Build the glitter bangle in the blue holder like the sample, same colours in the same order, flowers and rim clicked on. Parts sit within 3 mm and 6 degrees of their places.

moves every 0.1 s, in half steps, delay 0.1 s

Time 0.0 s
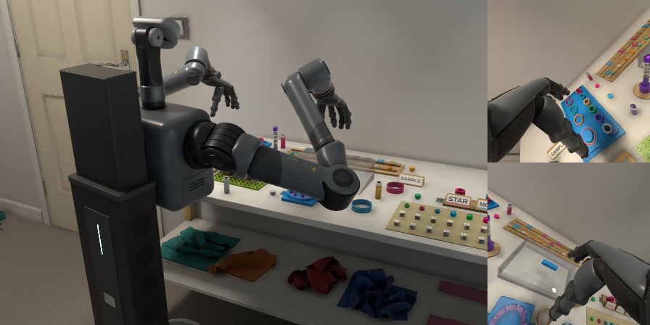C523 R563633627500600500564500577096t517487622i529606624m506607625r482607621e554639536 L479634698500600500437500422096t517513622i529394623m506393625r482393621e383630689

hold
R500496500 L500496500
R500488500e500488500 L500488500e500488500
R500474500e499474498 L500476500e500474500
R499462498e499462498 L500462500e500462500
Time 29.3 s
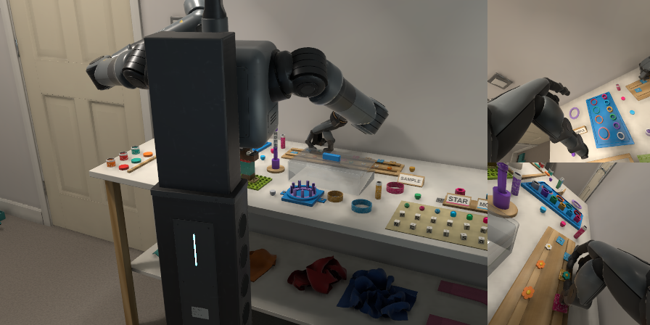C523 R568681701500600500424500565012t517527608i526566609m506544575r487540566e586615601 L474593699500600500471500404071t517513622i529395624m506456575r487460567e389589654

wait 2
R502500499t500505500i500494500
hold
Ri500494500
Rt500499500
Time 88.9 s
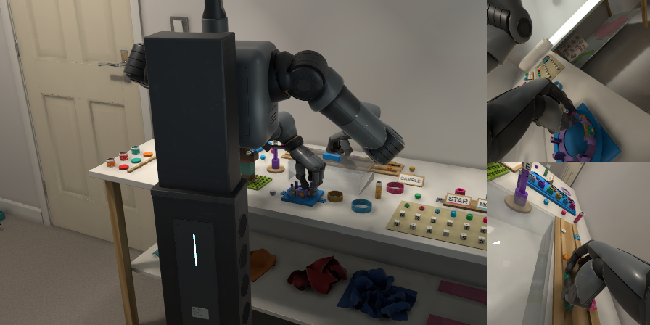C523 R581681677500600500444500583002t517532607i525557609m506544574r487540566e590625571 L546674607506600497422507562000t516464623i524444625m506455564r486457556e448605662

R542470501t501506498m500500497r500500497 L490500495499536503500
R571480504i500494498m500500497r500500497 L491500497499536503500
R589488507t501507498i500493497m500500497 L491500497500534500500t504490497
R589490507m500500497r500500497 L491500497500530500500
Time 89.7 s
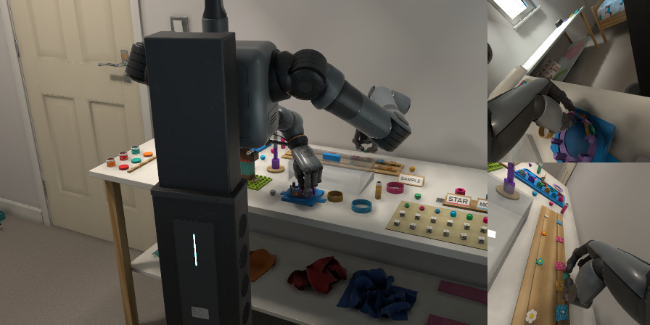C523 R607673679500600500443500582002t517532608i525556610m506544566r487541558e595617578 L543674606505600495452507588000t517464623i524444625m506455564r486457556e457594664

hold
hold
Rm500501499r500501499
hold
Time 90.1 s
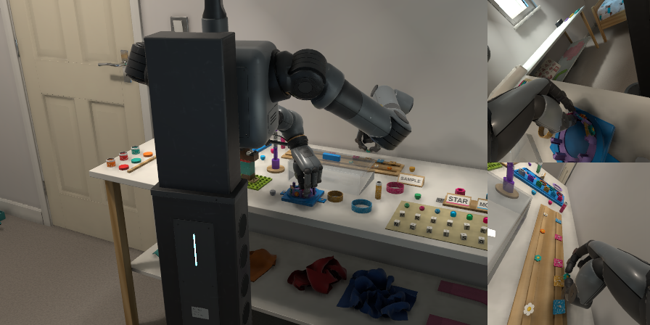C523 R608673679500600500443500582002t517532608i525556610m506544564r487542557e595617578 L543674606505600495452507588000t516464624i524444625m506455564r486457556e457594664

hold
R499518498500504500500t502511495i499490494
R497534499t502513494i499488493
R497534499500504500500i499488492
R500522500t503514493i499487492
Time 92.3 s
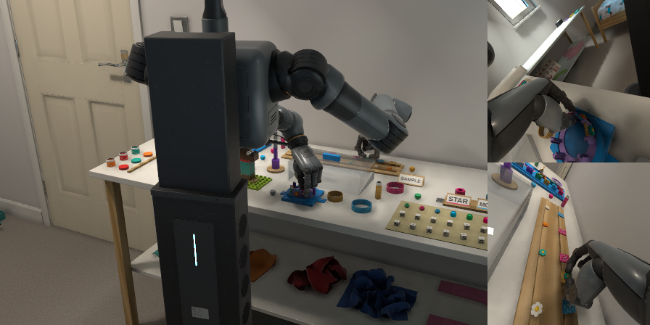C523 R607680678500600500445500584002t516533607i525557610m506545563r486543556e593620578 L543674606505600495452507587000t516464624i524444625m506455564r486457556e457594664

Rt500499500i500501500 Lt504489496
Rt500498500i500502500
Rt500497500i500503500
Rt500497500i500503500 Lt503489497
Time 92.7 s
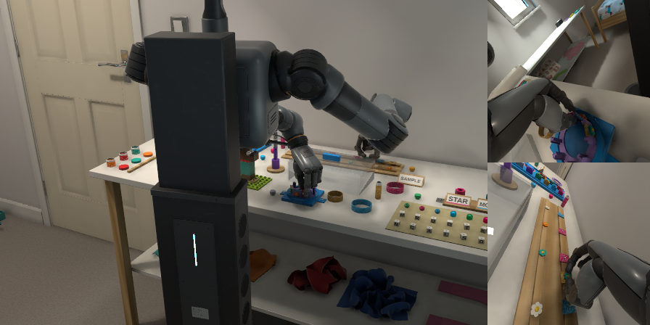C523 R607680678500600500445500584003t516532607i525557610m506545563r486543556e593620578 L543674606505600495452507587000t517464624i524444625m506455564r486457556e457594664

Rt501494500i501508499m500499504r500499504
Rt501496500m500500506r500499505
Rt501498500m500500506r500499505
Ri500501500m500500506r500499505
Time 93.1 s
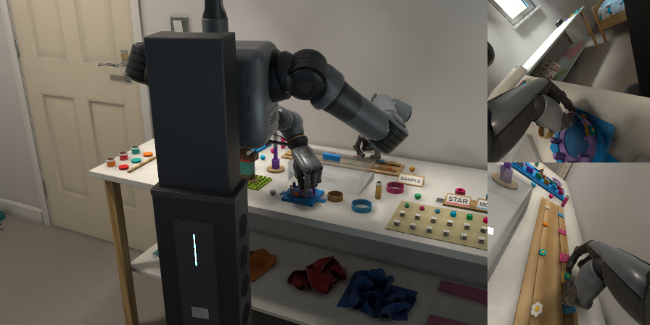C523 R607680678500600500445500584011t516527607i526565609m506544567r487542560e593620578 L543674606505600495452507587000t517464624i524444625m506455564r486457556e457594664

Rm500500505r500499505
Rm500499504r500499504
R500500500500498500500
R501498502500488500500m500500501r500500501
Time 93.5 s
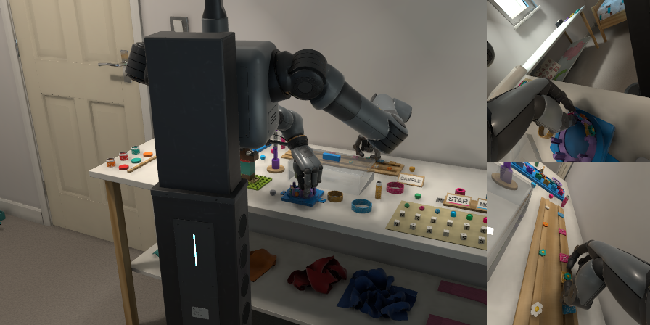C523 R607680678500600500445500584012t517527607i526566609m506544574r487540566e593620578 L543674606505600495452507587000t517464624i524444625m506455564r486457556e457594664

R499498504500478500500
R499498504500474500500
R501498504500472500500
R501498504500472500500
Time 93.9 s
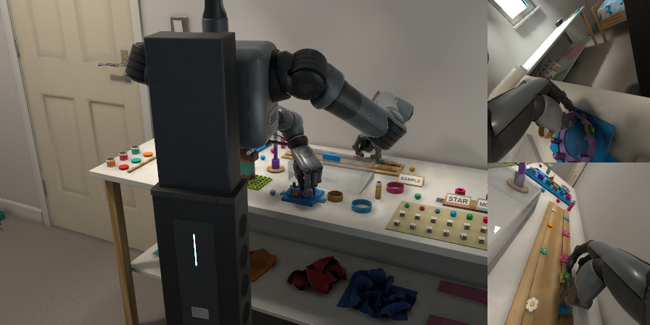C523 R607680679500600500434500575012t517527607i526566609m506544575r487540566e593618582 L543674606505600495452507587000t517464624i524444625m506455564r486457556e457594664

R501500504500478500500
R499506503500488500500
R500510500
hold
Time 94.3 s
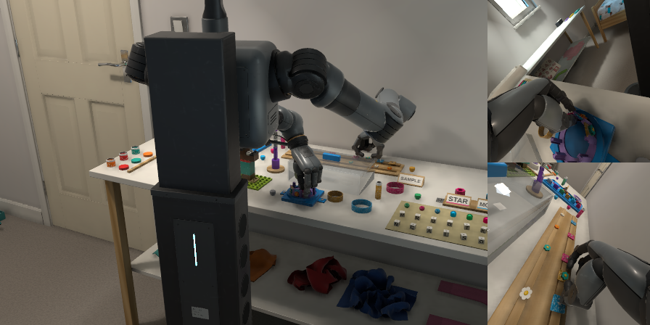C523 R608680680500600500423500564012t517527607i526566609m506544575r487540566e592616589 L543674606505600495452507587000t517464624i524444625m506455564r486457556e457594664

Lt502489497
hold
hold
Lt503489496
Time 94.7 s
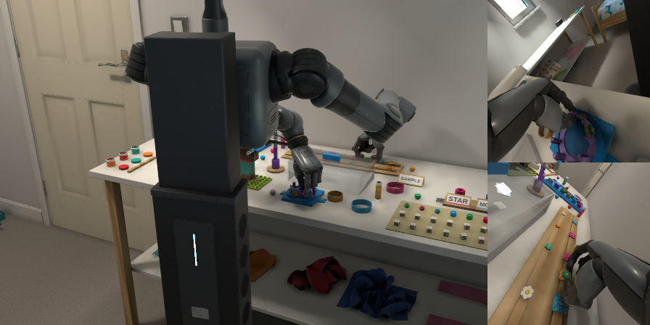C523 R608681679500600500423500564012t517527607i526566609m506544575r487540566e592616589 L543674606505600495452507588000t517464624i524444625m506455564r486457556e457594664

hold
hold
hold
hold
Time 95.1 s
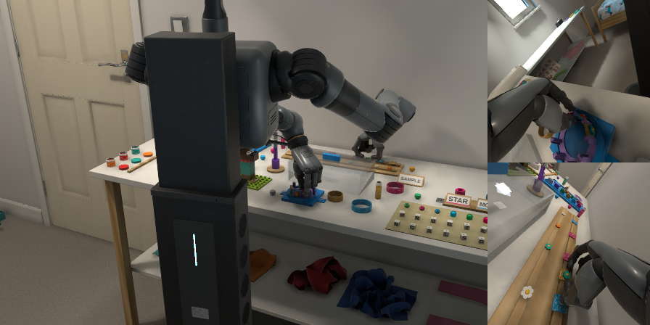C523 R608681679500600500423500564012t517527607i526566609m506544575r487540566e592616589 L543674606505600495452507587000t517464623i524444625m506455564r486457556e457594664

hold
Rt501503501i500496500 Lt502493498i499508497
Rt501504501i500495500 Lt501498499i500502499
Ri499495499 Lt500501500i500499500
Rt500503500i500495500 Lt500501500i500499500
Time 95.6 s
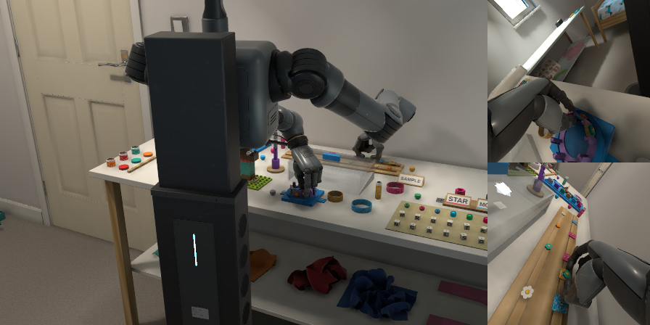C523 R608681679500600500423500564007t517529608i525562609m506544575r487540566e592616589 L543674606505600495452507587000t516465623i524443625m506455564r486457556e457594664

Rt500499499i500499499 Lt500502500i500498500
Rt500501498i500497498m500500498r500500498 Lt500502500i500498500
R499502498t501502498i500497498m500500497r500500497 Lt501506500i501494500m500501502r500501502
Rt501504499i500497499m500500497 Li501494500m500501506r500501505
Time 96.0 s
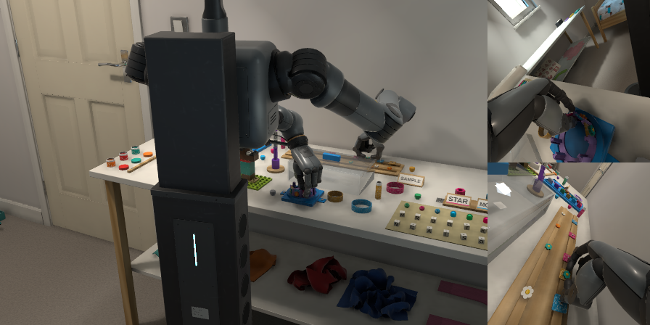C523 R608681679500600500423500564007t517529607i525560608m506544573r487540565e592616589 L543674606505600495452507587002t516467624i525441625m506455564r486457556e457594664

Rm500500497r500500497 Lt500504500m500500506r500501505
Ri500496499m500500497r500500497 Lm500500506r500501505
Rm500500497 Lm500500505r500501505
Rm500500497r500500497 Lm500501504r500501505
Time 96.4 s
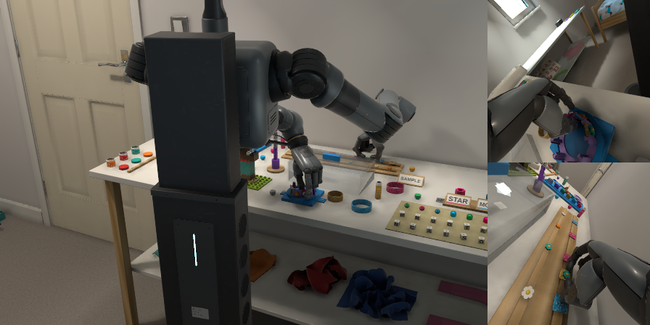C523 R608681679500600500423500564006t517529608i525560609m506544569r487540562e592616589 L543674606505600495452507587009t517472624i525435625m506456571r487459562e457594664

L500494500m500500503
Rm500500497r500501498 L498472501
L499452503500498500500
L502442514498486494500
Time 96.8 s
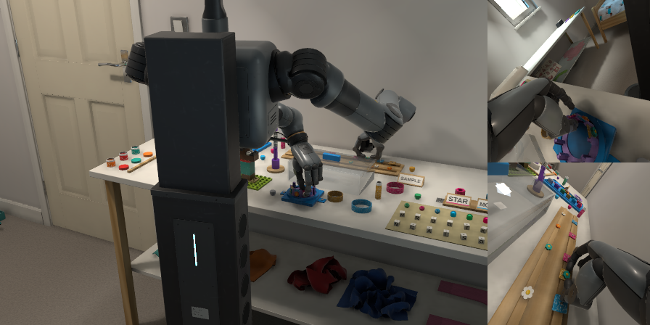C523 R608681679500600500423500564006t517529608i525560609m506544566r487541559e592616589 L543670606505600495452507587009t517472624i525435625m506456575r487460567e457593664

R500496500 L509440527496472487500
R497474499499502503500 L509442535496466482500
R495452497496506508500 L511446539496466482500
R487442494493512517500 L513448540496466480500
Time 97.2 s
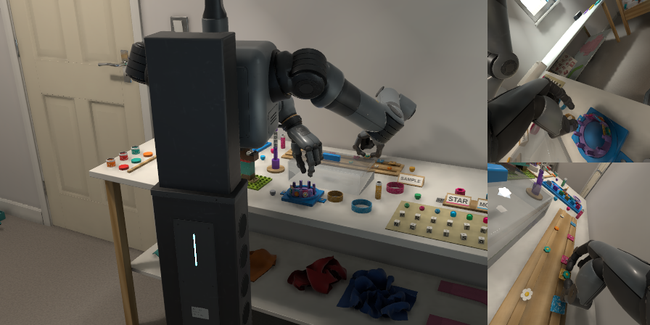C523 R607677679498600499424499565006t517529608i525560609m506544565r487541559e593616588 L545657612516599495436514576010t517472624i525435625m506456575r487460567e448587668

R479442488492518526500 L514450544496466480500
R474444485491522530500 L514452544494466483500
R472448484491522530500e512496467 L515452546494466483500
R469448483491522530500e512498465 L515452546496466482500
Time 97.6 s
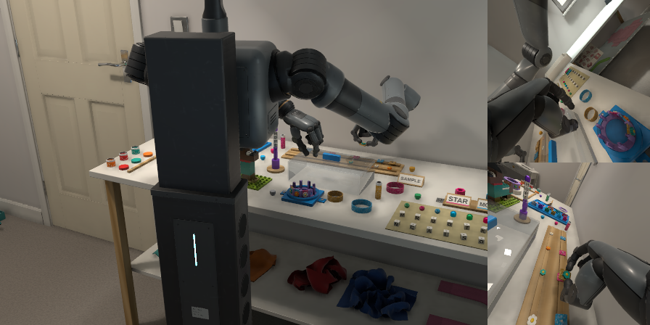C523 R601664676476597495437489577006t517529608i525560609m506544565r487541559e596614581 L549644623532595497421528554010t517472624i525435625m506456575r487460567e432594668

R468450481491522530500 L515454546498466482500
R468452481491520530500 L517454545496466482500
R468452481491522530500 L517456547496466482500
R466452480490522528500 L517456547496466482500
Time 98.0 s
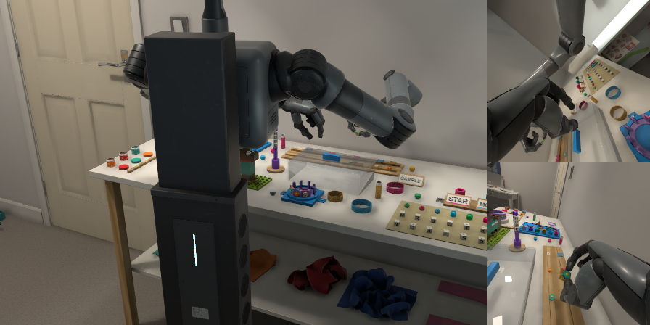C523 R593652672454589494454482587006t517529608i525560609m506544565r487541559e597616573 L553634633543590505414540532010t517472624i525435625m506456575r487460567e426606662

R466452480490522528500 L517456547496466482500
R466452480491522530500 L517456547498466482500
R466454480491520530500 L518456549498466482500
R465454478491520530500 L518458549496464482500
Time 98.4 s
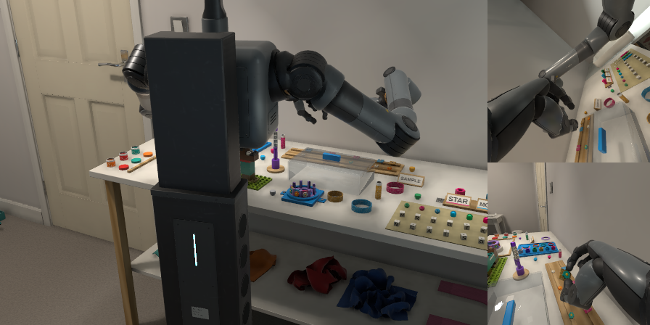C523 R586643668438578497471480594006t517529608i525560609m506544565r487541559e597617566 L556626643551585513414550511010t517472624i525435625m506456575r487460567e425616657

R463454478489522531500 L520460548496464482500
R463456478489522531500 L522460548498466482500
R465456478491520530500 L524462547498468482500
R468460481492518526500 L524474542497470484500
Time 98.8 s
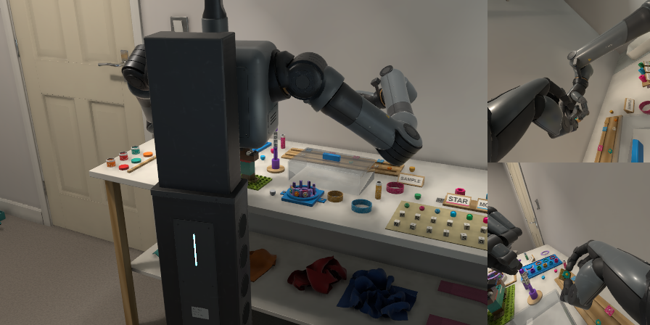C523 R577632664422562504492484598006t517529608i525560609m506544565r487541559e595619555 L561616654557578525422561488010t517472624i525435625m506456575r487460567e431626648

R474468485494516521500 L523486537498476488500
R485482492498508513500 L513494521499486492500
R495494497499502504500
R500500500
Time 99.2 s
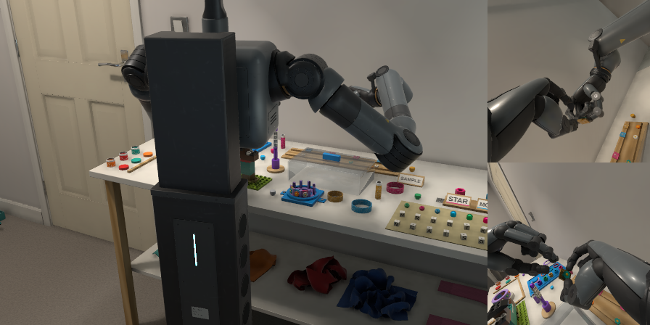C523 R573626662415552510503486599006t517529608i525560609m506544565r487541559e593620548 L564614661559574532430567476010t517472624i525435625m506456575r487460567e438632641

hold
hold
L502502499
L511516501496500499500
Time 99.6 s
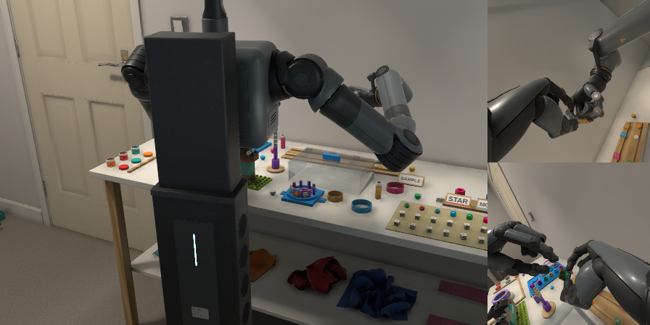C523 R573626662415552510503487599006t517529608i525560609m506544565r487541559e593620548 L564614661559574533430567476010t517472624i525435625m506456575r487460567e438632641

L520532502494502500500
L523536505
L521530508497500499500e509498501
L512518504e504494507
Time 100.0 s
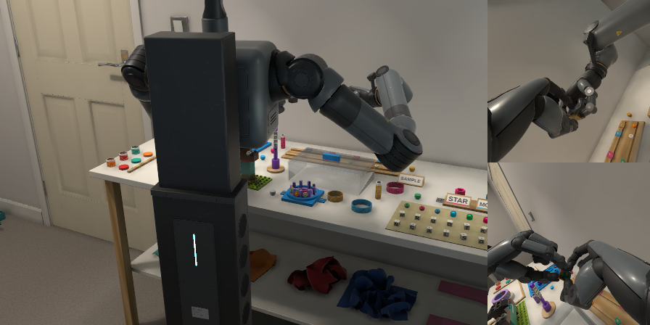C523 R573626662415552510503487599006t517529608i525560609m506544565r487541559e593620548 L569621662559575530430566474010t517472624i525435625m506456575r487460567e440633639

L503506501500500500500e501496504
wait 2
L500500500
hold
Lt500497500i499504500
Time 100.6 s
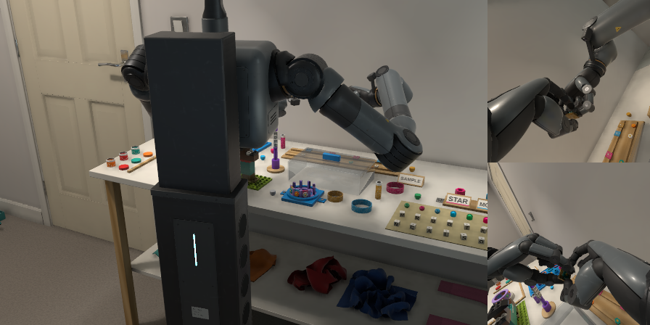C523 R573626662415552510503486599006t517529608i525560609m506544565r487541559e593620548 L570622662559575530430566474010t517472624i525435625m506456575r487460567e440632640

Lt500495500i499506500
Li499506500
Lt500496500i499507500
Lt500496500i499507500
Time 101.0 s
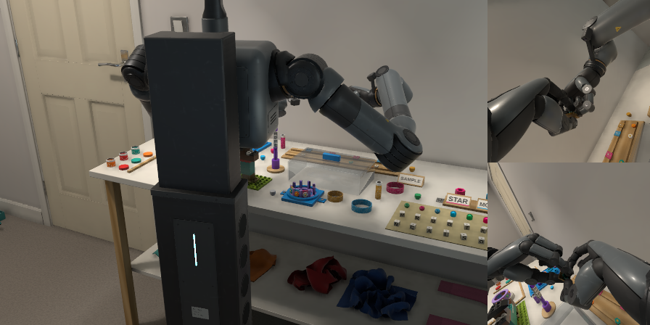C523 R573626662415552510503486599006t517529608i525560609m506544565r487541559e593620548 L569622662559575530430566474002t517467624i525441625m506456575r487460567e440632640

Lt500496500i499507499
L500500500t500499500i500503499
Rt500505499i499495498r500501499 Lt501496498i500507497m500500499r500500499
Lt501491497i499510496m500500497r500500497
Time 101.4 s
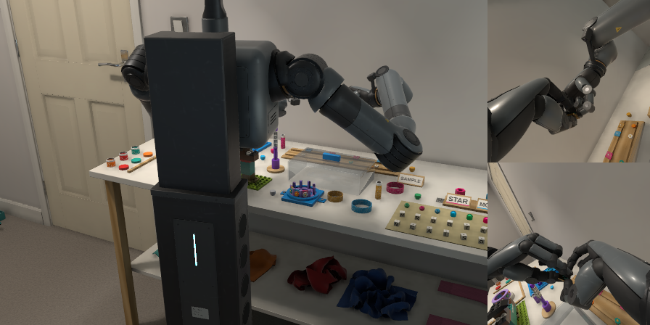C523 R573626662415552510503487599006t517529608i525560609m506544565r487541559e593620548 L570621662559575530430566474000t516466624i524444626m506456575r487460567e440632640

Lt502489496i499512495
Lt502489497m500500497r500500497
Li499511496m500500497r500500497
Lm500500497r500500497
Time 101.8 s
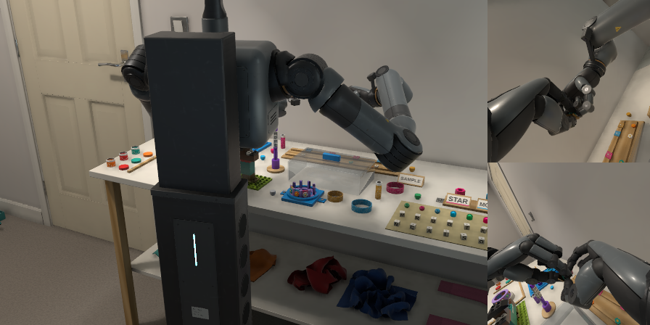C523 R573626662415552510503486599006t517530608i525560610m506544565r487542558e593620548 L570622662559575530430566474000t516465623i524446625m506456571r487460563e440632640

Lm500500497r500500497
Lm500500497r500500497
Rt501503498i500496498 Lm500500497
Rt500501499i500499499 Lm500500497r500499498
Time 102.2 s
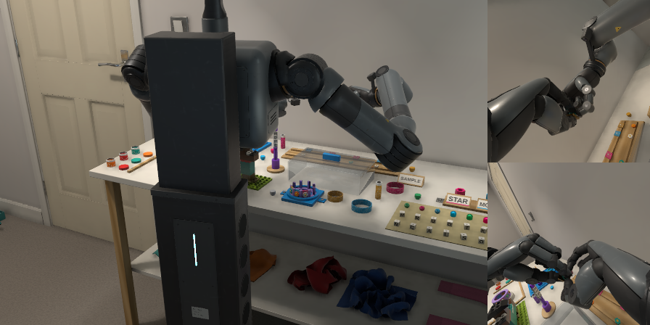C523 R573626662415552510503487599006t516530608i525560610m506544565r487542558e593620548 L570622662559575530430566474000t516465623i524446625m506456567r487460559e440632640

Rt500499500i500501500 Lm500500497r500499498
Ri500502500 Lm500499498
Rt500497500i500502500 Lr500499499
Rt500497500i500504500m500500501r500500501 Lr500499499
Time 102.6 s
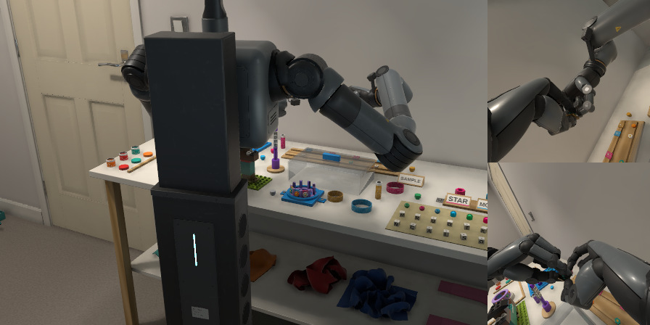C523 R573626662415552510503487599007t516529608i525561610m506544565r487542558e593620548 L570622662559575530430566474000t515465623i524446625m506455564r487459557e440632640

Rt500499500m500500505r500499504 Lt503489497r500499499
Rm500500506r500499505
Rt501501500m500500506r500499505
Ri500500499m500500505r500499505 Lt503490497
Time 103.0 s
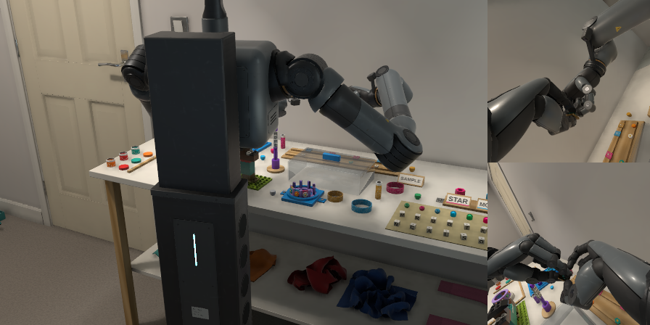C523 R573626662415552510503487599010t517528608i526565610m506544570r487541562e593620548 L570622662559575530430566474000t515465623i524446625m506455564r486457556e440632640

R503500501 L497500499
R520500502499498498500 L477502489499504504500t504490497
R535502505501496496500m500500501r500500501 L458506474499510509500
R526516517503492484500 L455522454499518515500
